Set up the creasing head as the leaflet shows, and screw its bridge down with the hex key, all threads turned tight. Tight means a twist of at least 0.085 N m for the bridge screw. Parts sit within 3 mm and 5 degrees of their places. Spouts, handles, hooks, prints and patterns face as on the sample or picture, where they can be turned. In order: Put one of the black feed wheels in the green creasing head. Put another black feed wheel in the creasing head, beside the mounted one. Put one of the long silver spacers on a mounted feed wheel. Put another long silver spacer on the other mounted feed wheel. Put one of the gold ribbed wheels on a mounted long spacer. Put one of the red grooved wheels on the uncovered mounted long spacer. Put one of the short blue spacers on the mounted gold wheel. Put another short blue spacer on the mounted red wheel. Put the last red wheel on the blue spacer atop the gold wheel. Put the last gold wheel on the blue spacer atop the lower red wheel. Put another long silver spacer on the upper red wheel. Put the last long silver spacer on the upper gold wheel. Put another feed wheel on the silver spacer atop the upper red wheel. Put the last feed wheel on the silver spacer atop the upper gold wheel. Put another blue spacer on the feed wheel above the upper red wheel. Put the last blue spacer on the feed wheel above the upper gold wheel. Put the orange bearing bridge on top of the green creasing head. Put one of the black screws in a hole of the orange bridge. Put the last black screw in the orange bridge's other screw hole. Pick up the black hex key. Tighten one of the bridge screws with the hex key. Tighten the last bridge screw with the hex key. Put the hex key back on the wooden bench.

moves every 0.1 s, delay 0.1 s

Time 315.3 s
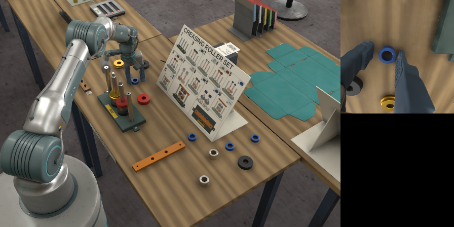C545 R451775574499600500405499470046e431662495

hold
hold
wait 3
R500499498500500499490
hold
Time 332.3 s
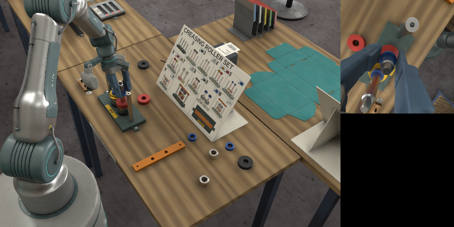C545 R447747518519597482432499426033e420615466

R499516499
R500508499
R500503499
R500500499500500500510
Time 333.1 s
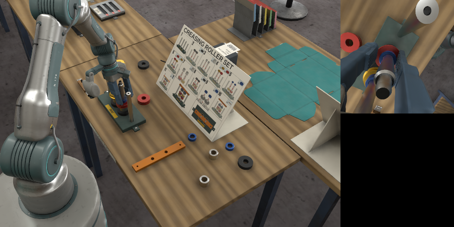C545 R447754518519597482432499426039e422619471

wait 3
R500498498
R500497498
R499497497
R499493497
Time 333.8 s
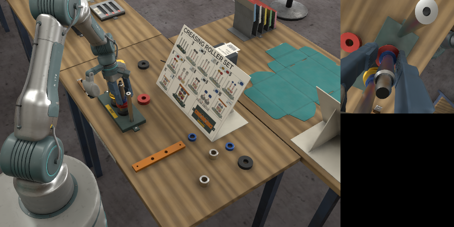C545 R447754518519597482432499426039e421619470

R500473498
R500452499
R500441499
R500440499
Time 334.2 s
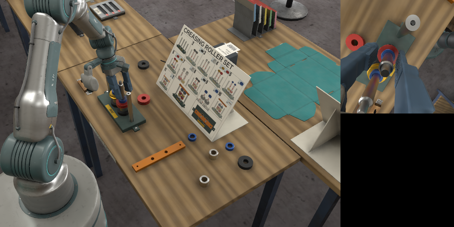C545 R447743518519597482432500426039e420613464

R500441499
R501445500500499500530
R505462503500494502500
R511485507499487505500
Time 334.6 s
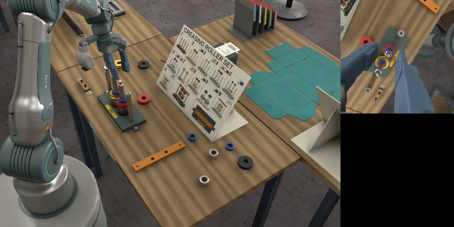C545 R447718518519597483433500426039e417604452

R518514513499478508500
R523536518500471509500
R525546519502468510500
R525547519503467510500
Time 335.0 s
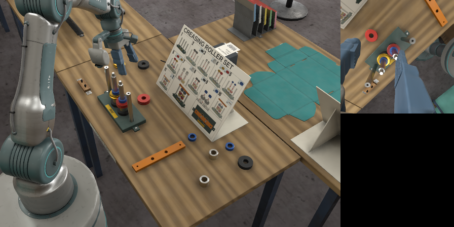C545 R454722524513598487459494409069e422608456

R525547518504467509500
R525548518505467508500
R522549517505471506500
R518550513505476504500
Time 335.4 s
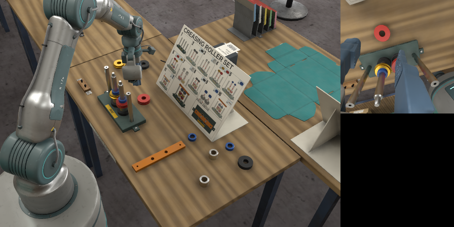C545 R465743533503600495508495400069e434620467

R510546507503486502500
R503539501
R500522499
R500507498
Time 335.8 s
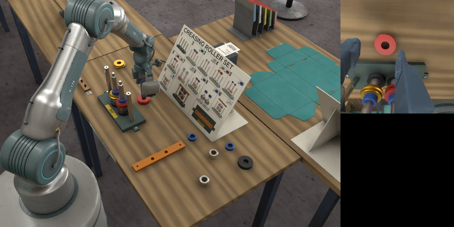C545 R470763537500600499530499405069e441632475

R500499498501500500500
hold
hold
hold
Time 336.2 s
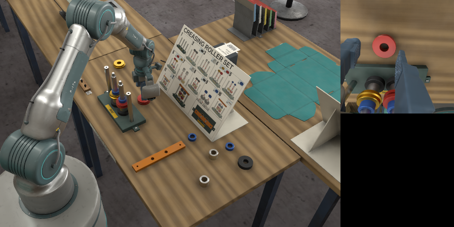C545 R470765537500600500530500405069e441633476

hold
hold
R501499498
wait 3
R500508499
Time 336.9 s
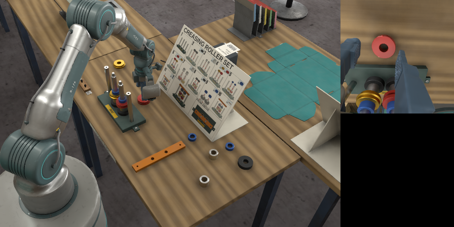C545 R470765537500600500530500405069e442633476

R500518500
R500521500
R500517500
R499510499
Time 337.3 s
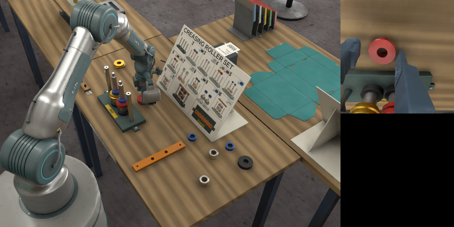C545 R471772537500600499530500405069e443638479

R499506498
R500502498
R500500499500500500478
R500499499
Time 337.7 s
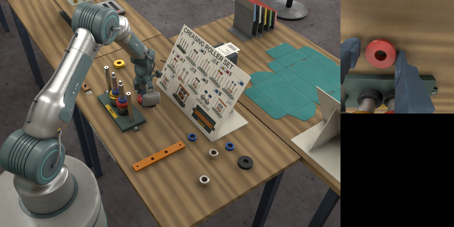C545 R470775537500600500530500405069e443640480

hold
hold
hold
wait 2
R500498499501500500490
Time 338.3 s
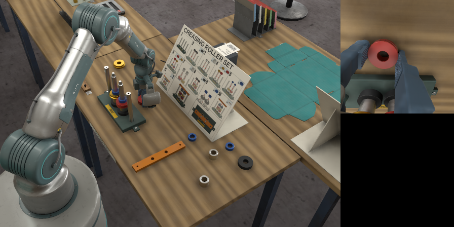C545 R470776537500600499530499405054e443640480

hold
hold
hold
hold
R500475499
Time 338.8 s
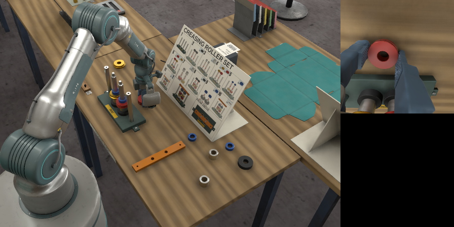C545 R470775537500600500530500405054e443640480

R500452499500501500500
R496441498500505500500
R491445497499511500500
R485448497499521500500
